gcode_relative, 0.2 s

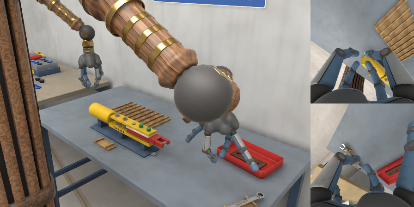R 441 -458 167, -1 -8 -100, 100 -7 0, 21, tips 0 -21 177, 145 0 158, 0 20 177, -143 0 161. L 512 425 208, 0 0 -100, 100 2 0, 34, tips 0 27 179, 27 0 179, 0 -27 179, -26 0 179. Base. Camera -339 -927 735, 65 65 -38, 71 -71 0

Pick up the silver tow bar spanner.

T1 G91 G1 X-4.6 Y-18.9 Z-11.4 A-0.3 B0.0 C-17.1 S29.0
T2 G91 G1 X0.7 Y-1.4 Z0.5 A-0.2 B0.2 C0.2 S33.9
